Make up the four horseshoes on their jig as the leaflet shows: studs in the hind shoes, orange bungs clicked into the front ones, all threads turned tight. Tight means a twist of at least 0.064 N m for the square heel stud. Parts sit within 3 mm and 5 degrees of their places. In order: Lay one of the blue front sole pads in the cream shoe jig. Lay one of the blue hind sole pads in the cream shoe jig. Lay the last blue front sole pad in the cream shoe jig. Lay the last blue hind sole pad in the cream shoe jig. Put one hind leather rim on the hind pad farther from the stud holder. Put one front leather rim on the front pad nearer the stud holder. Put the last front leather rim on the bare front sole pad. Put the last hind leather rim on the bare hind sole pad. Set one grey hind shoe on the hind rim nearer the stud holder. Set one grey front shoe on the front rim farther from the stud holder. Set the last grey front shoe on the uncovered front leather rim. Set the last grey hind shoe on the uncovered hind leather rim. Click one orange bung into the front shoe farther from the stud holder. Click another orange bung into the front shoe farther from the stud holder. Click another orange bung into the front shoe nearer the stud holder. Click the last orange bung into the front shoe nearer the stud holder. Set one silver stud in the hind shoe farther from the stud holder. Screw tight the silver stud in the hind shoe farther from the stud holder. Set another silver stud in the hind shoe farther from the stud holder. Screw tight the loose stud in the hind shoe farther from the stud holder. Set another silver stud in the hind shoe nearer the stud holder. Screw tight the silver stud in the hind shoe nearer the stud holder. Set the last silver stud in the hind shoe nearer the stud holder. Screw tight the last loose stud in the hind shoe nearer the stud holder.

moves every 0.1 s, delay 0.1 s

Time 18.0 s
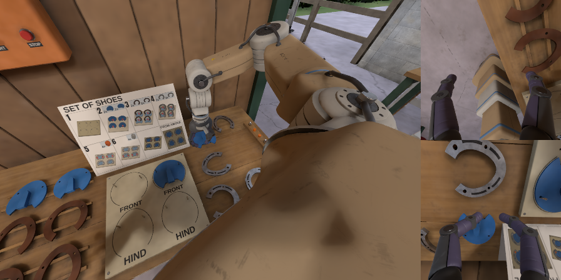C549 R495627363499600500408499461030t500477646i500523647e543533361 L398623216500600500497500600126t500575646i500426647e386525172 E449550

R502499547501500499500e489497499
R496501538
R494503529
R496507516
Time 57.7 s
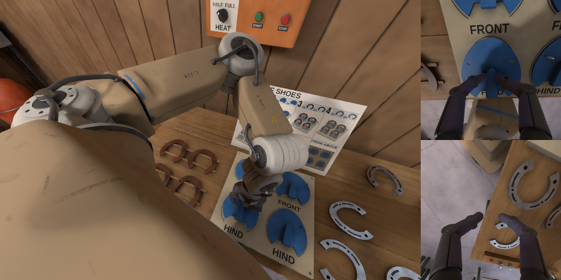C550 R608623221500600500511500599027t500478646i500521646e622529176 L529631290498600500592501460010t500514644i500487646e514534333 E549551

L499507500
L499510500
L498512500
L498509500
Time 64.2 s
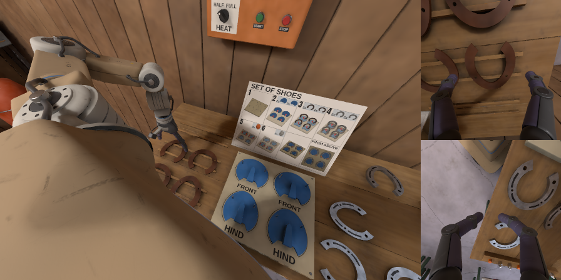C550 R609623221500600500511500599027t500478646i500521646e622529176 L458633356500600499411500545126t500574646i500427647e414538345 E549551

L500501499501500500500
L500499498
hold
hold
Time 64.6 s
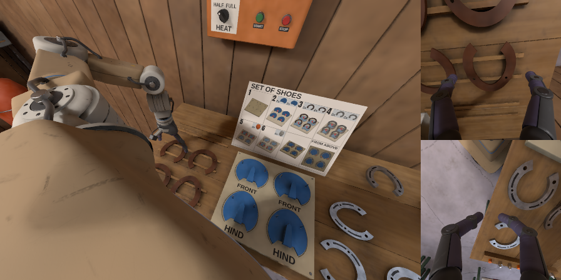C550 R609623221500600500511500599027t500478646i500521646e622529176 L458633356500600500411500545126t500574646i500427647e414538345 E549551

hold
L501498499
L502498498
hold
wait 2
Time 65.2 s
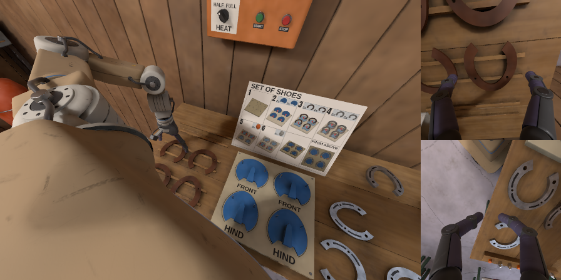C550 R609623221500600500511500599027t500478646i500521646e622529176 L459633356500600500411500545126t500574646i500427647e414538345 E549551

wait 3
L499505498
L499511497
L499515497500500499500
L499516498
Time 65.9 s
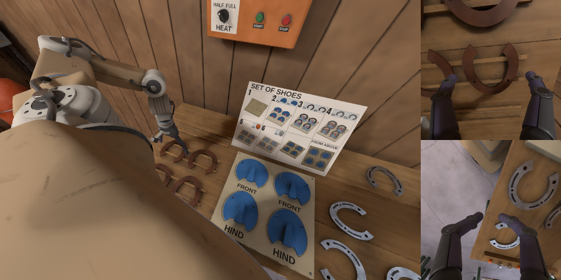C550 R609623221500600500511500599027t500478646i500521646e622529176 L459638356500600500411500545126t500574646i500427647e415538346 E549551

L499514499
L500510499
L500505498
L500500498
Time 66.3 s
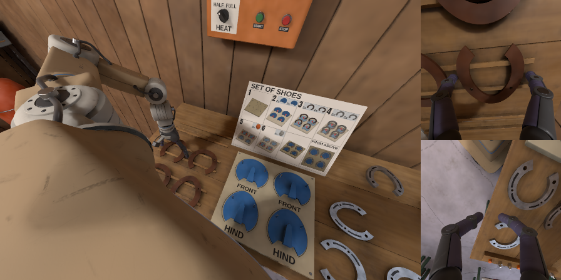C550 R609623221500600500511500599027t500478646i500521646e622529176 L459643355500600500411500545126t500574646i500427647e417539347 E549551

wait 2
Lt500494500i500505500
hold
Lt500495500
Lt500497500i500504500
Lt500497500i500504500
Lt500499500i500501500
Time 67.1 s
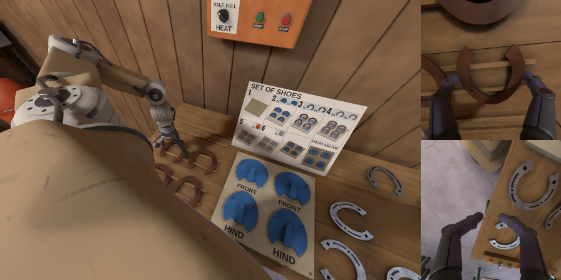C550 R609623221500600500511500599027t500478646i500521646e622529176 L459643355500600500411500545117t500567646i500433647e417539347 E549551

Lt500493503i500512503
Lt500483504i500527504
Lt500475503i500539502
hold
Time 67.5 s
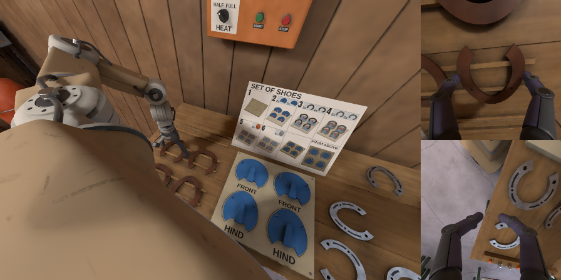C550 R609623221500600500511500599027t500478646i500521646e622529176 L459643355500600500411500545112t500565647i500436648e417539347 E549551

Lt500475502
Li500538501
hold
L500497499
L500489499
L501478498
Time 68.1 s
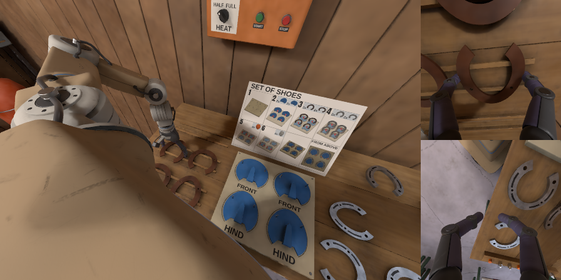C550 R609623221500600500511500599027t500478646i500521646e622529176 L459642355500600500411500545112t500564647i500436648e416539347 E549551

L507466495
L515460490
L529472482
L543487475500499501500
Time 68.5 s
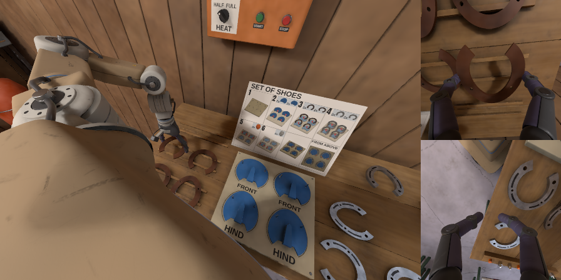C550 R609623221500600500511500599027t500478646i500521646e623529176 L464629353501600500411501545112t500564647i500436648e418537348 E549551

L550495471
L550498469500499500500
L549499467e568496519
L547498465e570496512
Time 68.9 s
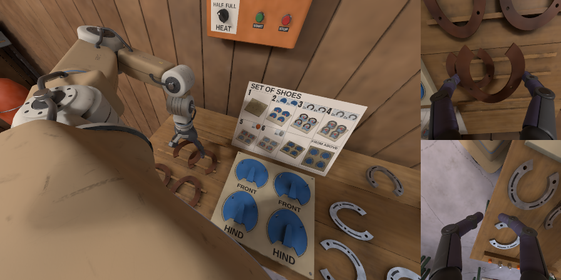C550 R609623221500600500511500599027t500478646i500521646e622529176 L485627340500600501410499544112t500564647i500436648e445535358 E549551

L544498463499499499500e569498503
L542499459e572496495
L538498456500499500500e573495488
L534498455500498500500e567497482
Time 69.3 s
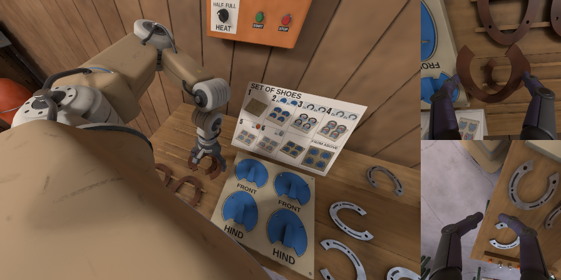C550 R609623221500600500511500599027t500478646i500521646e622529176 L504627324500600500410500543112t500564647i500436648e476533357 E549551

L533499452e562501476
L532499452e558500470
L531498454499499499500e553495465
L528499457e544496465
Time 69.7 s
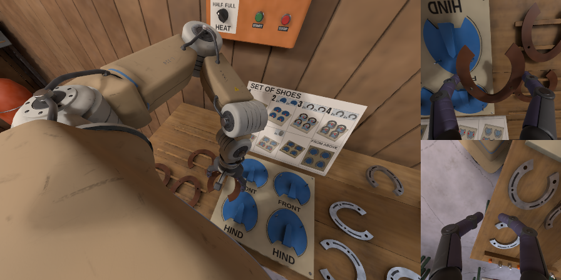C550 R609623221500600500511500599027t500478646i500521646e622529176 L519627304500600501409499541112t500564647i500436648e503532344 E549551

L522502465e533501470
L516507474
L509510486
L503511494
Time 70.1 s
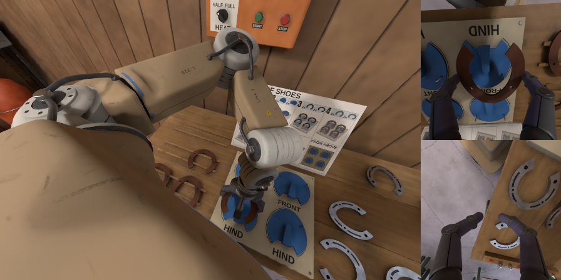C550 R608623222500600500511500599027t500478646i500521646e621529176 L528629290500600500409500540112t500564647i500436648e514534333 E549551

L500507498
hold
hold
hold
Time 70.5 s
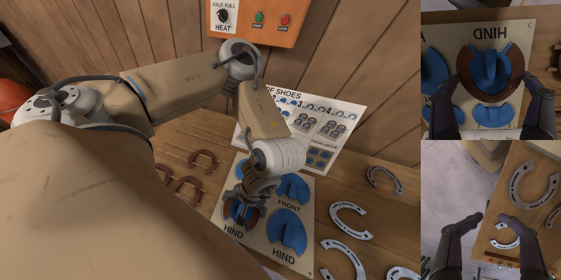C550 R608623221500600500511500599027t500478646i500521646e622529176 L529632289500600500409500541112t500564647i500436648e514536333 E549551

hold
hold
L497499501
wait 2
L498499500
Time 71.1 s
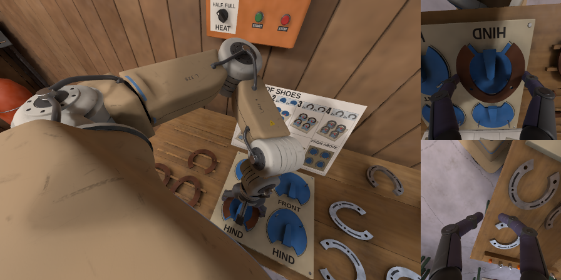C550 R608623221500600500511500599027t500478646i500521646e622529176 L529632289500600500409500541112t500564647i500436648e514536333 E549551

hold
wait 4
L499500500502499500500
L500502500503499499500
L500504500
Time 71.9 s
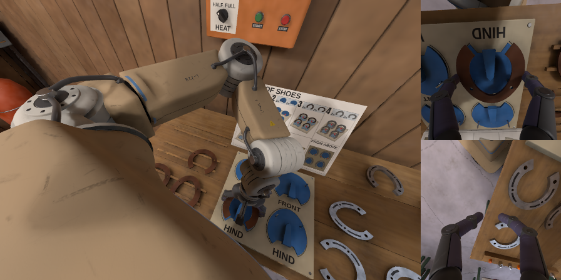C550 R609623221500600500511500599027t500478646i500521646e622529176 L529633289500600502408500540112t500564647i500436648e515537332 E549551

L499506501501500500500
L498508501
L498509500
L499508500
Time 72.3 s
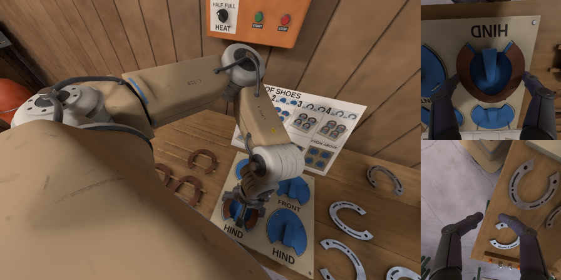C550 R608623221500600500511500599027t500478646i500521646e622529176 L529636290500600503408499540112t500564647i500436648e515540331 E549551

L499505500
L498502500
hold
hold
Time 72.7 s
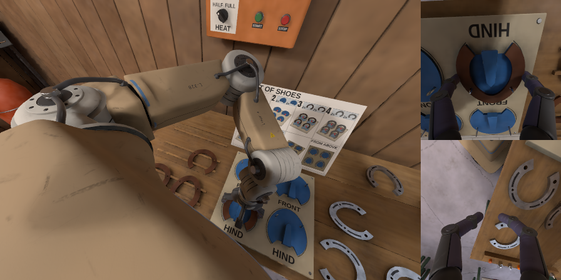C550 R608623221500600500511500599027t500478646i500521646e622529176 L529638290500600503408499540112t500564647i500436648e515541331 E549551

hold
Lt500488502i500520503
Lt500499500i500500501
Lt500502500i500498500
Lt500504500i500496500
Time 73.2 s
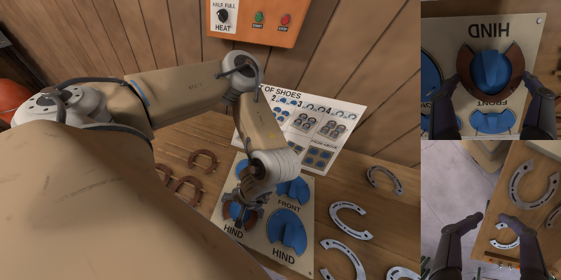C550 R608623221500600500511500599027t500478646i500521646e622529176 L529638290500600503408499540115t500565647i500434647e515541331 E549551

Lt500508500i500494500
Li500494500
Li500497499
hold
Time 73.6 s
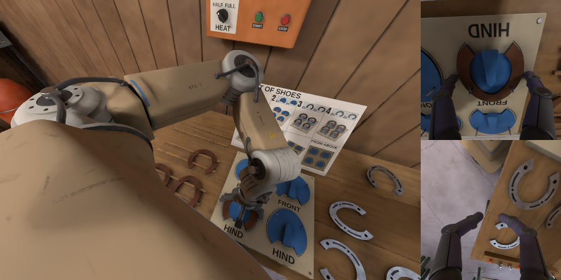C550 R608623221500600500511500599027t500478646i500521646e622529176 L529638290500600503408499540126t500573647i500428647e515541331 E549551

hold
hold
Lt500500499
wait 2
L499492500
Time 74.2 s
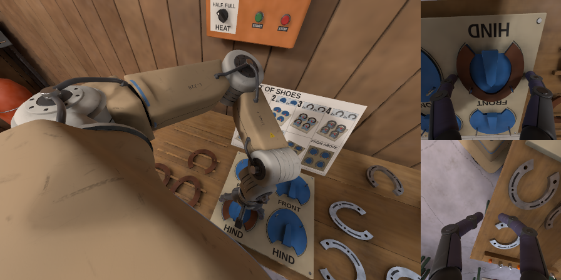C550 R608623221500600500511500599027t500478646i500521646e622529176 L529638290500600503408499540126t500574646i500427646e515541331 E549551

L499483500
L499474499
L499469500
L499475500
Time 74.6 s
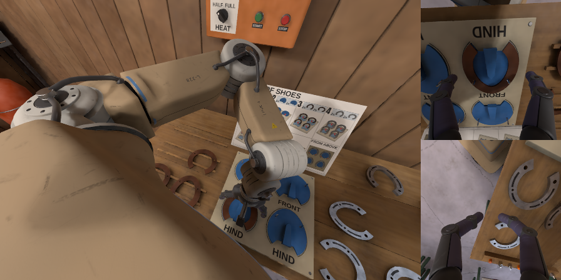C550 R608623221500600500511500599027t500478646i500521646e622529176 L529628290501600503408499540126t500574646i500427646e515534332 E549551

L498485500
L498492500
Le500495499
hold
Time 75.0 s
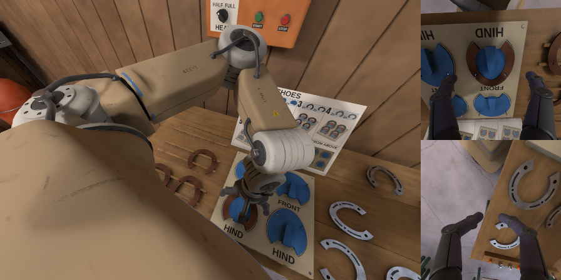C550 R609623221500600500511500599027t500478646i500521646e622529176 L529624290500600503408499540126t500574646i500427646e515530332 E549551

hold
L499499500
B501494502
B502482506
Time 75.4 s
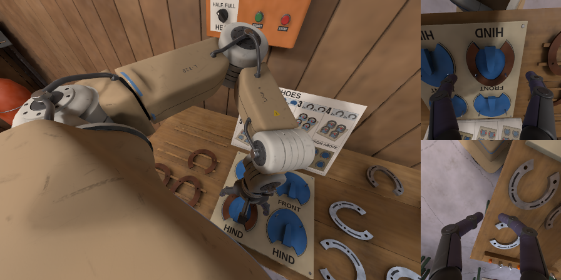C550 R609622221500600500511500599027t500478646i500521646e622529175 L529624290501600503408499540126t500574646i500427646e515530331 E549551

B504470511
B506460514
B508451517
B509443520
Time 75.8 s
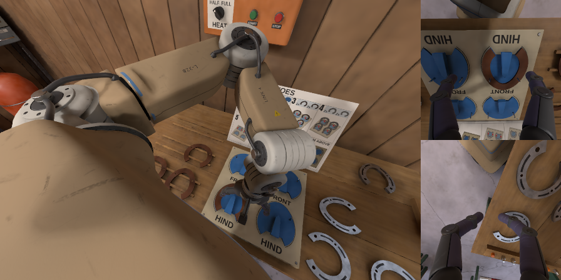C550 R609623221500600500511500599027t500478646i500521646e622529175 L529624290500600503408499540126t500574646i500427646e515530331 E549551

B509439522
B509439522
B509438522
B509442520
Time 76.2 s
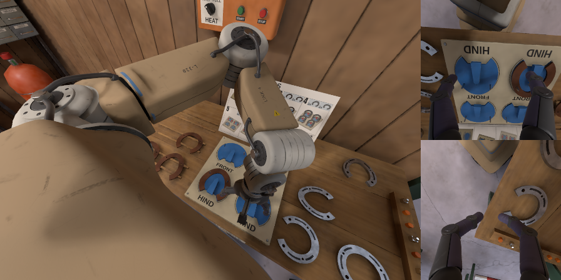C550 R609623222500600500511500599027t500478646i500521646e622529176 L529624290500600503408499540126t500574646i500427646e515530332 E549551

B508449518
B506458515
B505467511
B503479507
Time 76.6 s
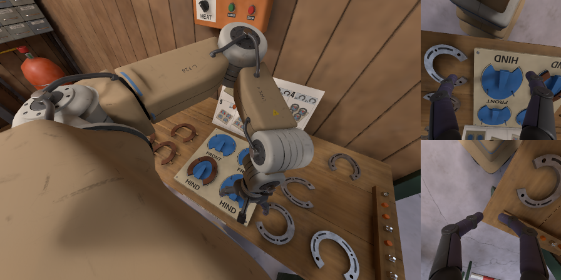C550 R608623222500600500511500599027t500478646i500521646e621529177 L528624290500600503408499540126t500574646i500427646e514530333 E549551

B501492503
hold
hold
hold
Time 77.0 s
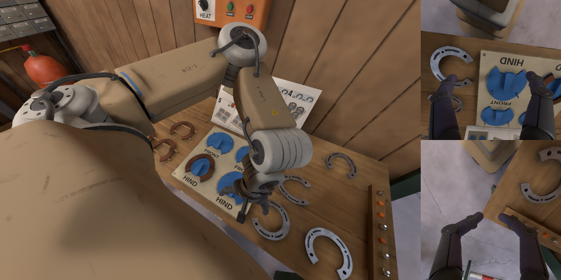C550 R608622222500600500510500599027t500478646i500521646e622529176 L528624290501600503408499540126t500574646i500427646e515530332 E549551

hold
hold
hold
hold
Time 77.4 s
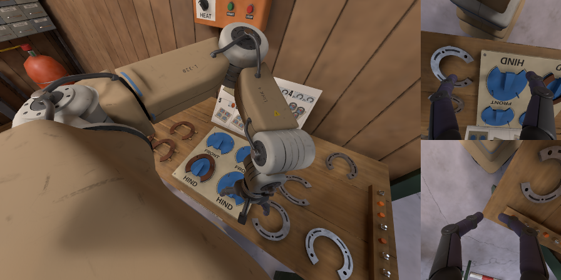C550 R608623221500600500511500599027t500478646i500521646e621529176 L529624290500600503408499540126t500574646i500427646e515530332 E549551

L492499509t500505498i500494498
L486500520500501500500
L478501534
L470501545500501500500
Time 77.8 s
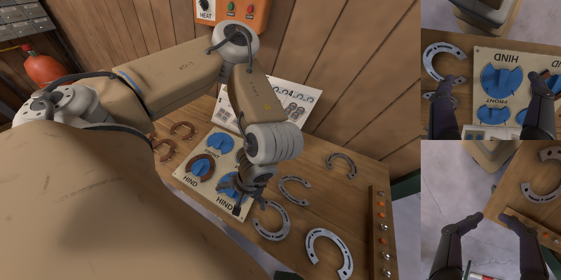C550 R608623222500600500511500599027t500478646i500521646e621529176 L523625298500600503409499541126t500578644i500422645e507530340 E549551

L466501550499502500500
L466501551e440498536
L467501549500502500500e439497528
L467501549e434499523
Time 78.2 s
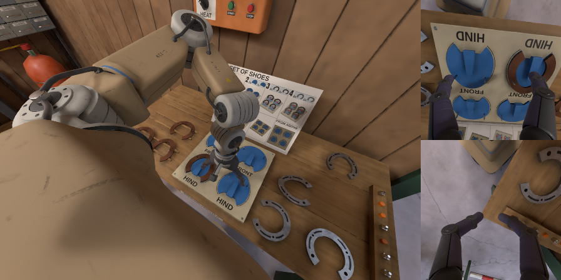C550 R609622221500600500511500599027t500478646i500521646e622529175 L509625320501600502410500543126t500579644i500422645e482529355 E549551

L466501550500502500500e433501515
L466502551500502501500e436502508
L467501550e440503502
L467500549500502500500e448502496
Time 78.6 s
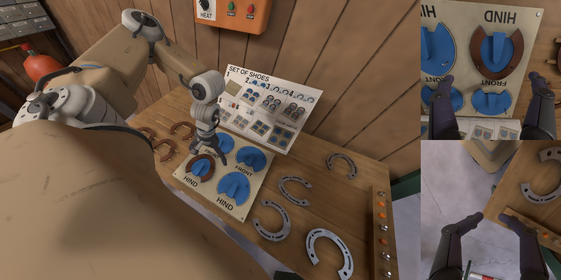C550 R609623221500600500511500599027t500478646i500521646e622529175 L497627339500600501411500545126t500579644i500422645e459530359 E549551

L468500549
L468501549501502500500
R500499499 L468500549501502501500
L468499549501502501500
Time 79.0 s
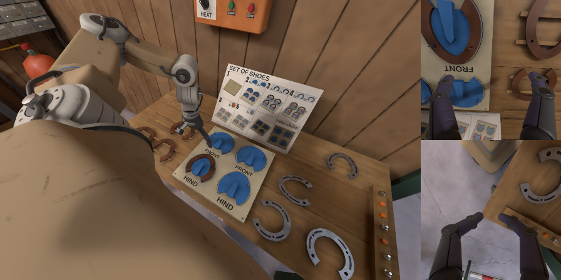C550 R609622221500600500511500599027t500478646i500521646e622529175 L481627364501600500412501548126t500579644i500422645e434531356 E549551

L468499549501502501500
L470499546501502500500
L477502537
L484506527501501501500
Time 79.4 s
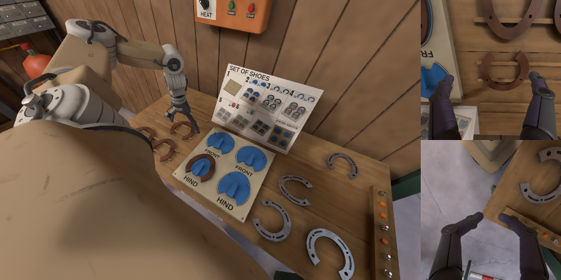C550 R609622221500600500511500599027t500478646i500521646e622529175 L468628383501600499413501550126t500579644i500422645e430533354 E549551

L491510515
L497512505
L499507500
hold
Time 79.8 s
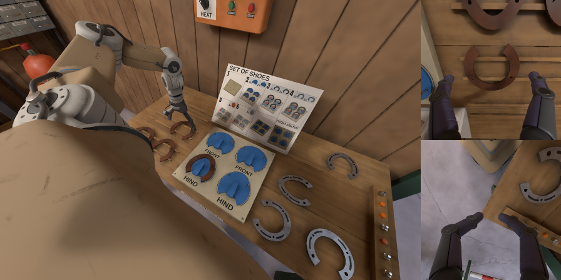C550 R609622221500600500511500599027t500478646i500521646e622529175 L465633388500600500413500550126t500579644i500422645e432534355 E549551

L500498499
hold
hold
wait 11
L501498497
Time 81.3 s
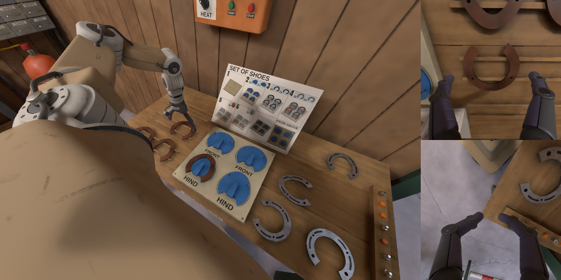C550 R609622221500600500511500599027t500478646i500521646e622529175 L465633388500600500413500550126t500579644i500422645e433534355 E549551

hold
hold
L500498498
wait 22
L499505499
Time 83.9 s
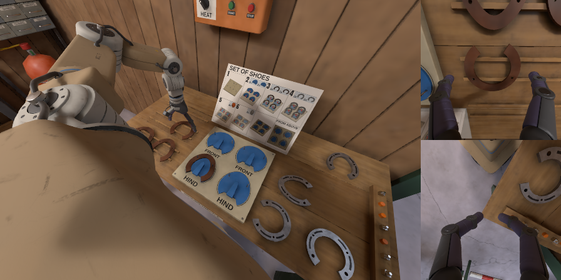C550 R609622221500600500511500599027t500478646i500521646e622529175 L466633387500600500413500550126t500579644i500422645e432534355 E549551

L498511500
L497515500
L498516499
L499514499
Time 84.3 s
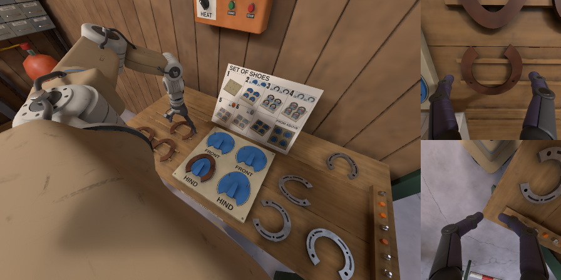C550 R609622221500600500511500599027t500478646i500521646e622529175 L465638388500600500413500550126t500579644i500422645e435537356 E549551

L500509499
L500504499
hold
hold
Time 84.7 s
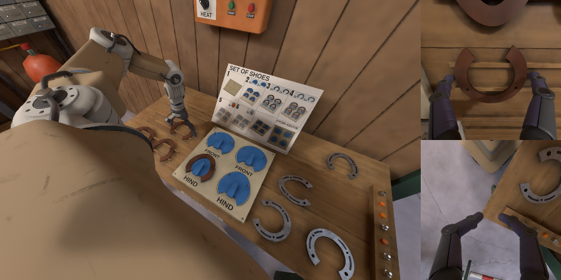C550 R609622221500600500511500599027t500478646i500521646e622529175 L465643388500600500413500550126t500579644i500422645e436538356 E549551

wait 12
Lt500490502i500507502
hold
Lt500491502i500505502
Lt500498501i500502501
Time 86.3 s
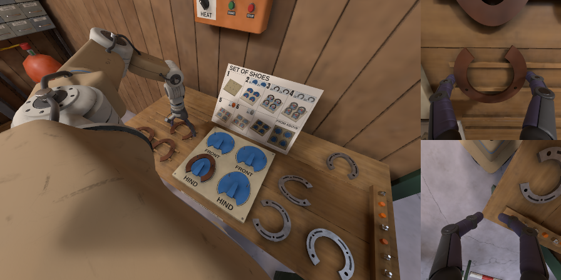C550 R609622221500600500511500599027t500478646i500521646e622529175 L465643388500600500413500550126t500571645i500426646e436538356 E549551

Lt500493503i500516505
Lt500483504i500532506
Lt500475505i500542505
Lt500474505i500539505
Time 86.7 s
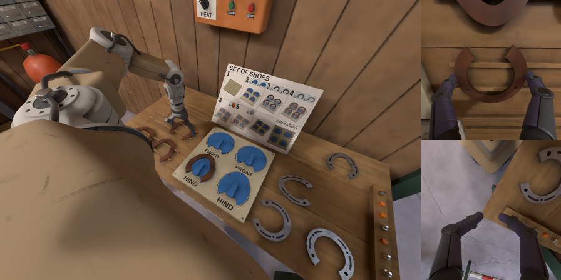C550 R609622221500600500511500599027t500478646i500521646e622529175 L465642388500600500413500550123t500571646i500430647e436538356 E549551

Lt500473504i500538504
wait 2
L500488498
L501476498
L507465495
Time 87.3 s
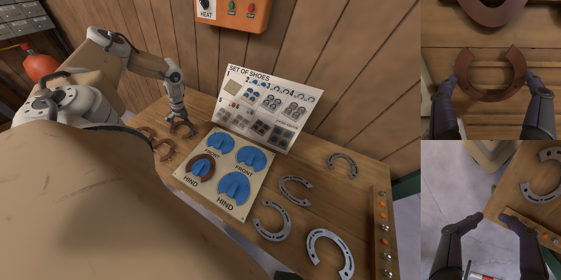C550 R609622221500600500511500599027t500478646i500521646e622529175 L465638388500600500413500550123t500570646i500430647e434536355 E549551

L516461489
L531473481500501500500
L544489474
L551496471499501500500
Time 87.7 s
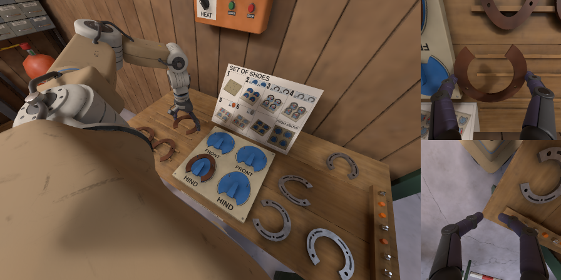C550 R609622221500600500511500599027t500478646i500521646e622529175 L475627382500600501414500551123t500570646i500430647e433533355 E549551

L552498470499501500500
L551499470
L551498470500501500500
L550498470
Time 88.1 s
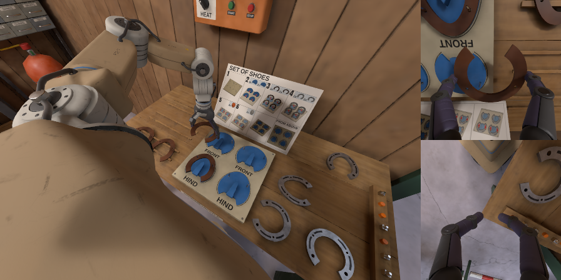C550 R609622221500600500511500599027t500478646i500521646e622529175 L500627369499600501415499552123t500570646i500430647e454532359 E549551

L551498470500501499500
L551498471499502499500
L550499471e553500491
L549498472
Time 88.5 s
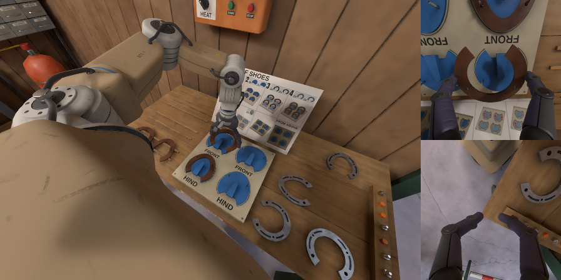C550 R609622221500600500511500599027t500478646i500521646e622529175 L523627356499600500416500554123t500570646i500430647e475533357 E549551

L547498472500501499500
L538500477
L530500482
L524502486
